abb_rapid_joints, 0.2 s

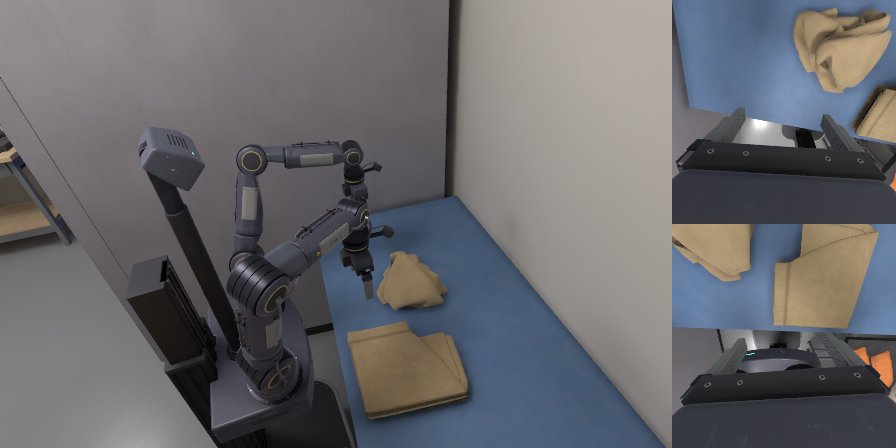R joints -27 11 7 98 -18 83 38, 363 -102 292, 0 0 -100, 0 -100 0, 110. L joints -6 19 0 81 -20 82 9, 478 248 274, 0 0 -100, 0 -100 0, 110. Torso joints 484. Base. Camera 177 -850 1049, 15 80 -58, 95 -29 -14
T_ROB_R: MoveAbsJ [-26.5,11.1,6.9,98.3,-18.1,82.5,37.7], vmax, fine, tool0;
T_ROB_R: g_MoveTo 110.0;
T_ROB_L: MoveAbsJ [-6.2,19.5,-0.4,80.9,-20.0,82.3,8.9], vmax, fine, tool0;
T_ROB_L: g_MoveTo 110.0;
Set_torso [484.1];
Set_base [0.0,0.0,0.0];

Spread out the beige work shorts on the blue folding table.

T_ROB_R: MoveAbsJ [-26.6,11.4,7.0,98.1,-18.1,82.6,37.9], vmax, fine, tool0;
T_ROB_L: MoveAbsJ [-6.0,19.6,-0.5,80.7,-19.9,82.3,8.7], vmax, fine, tool0;
Set_base [14.0,33.4,-1.7];
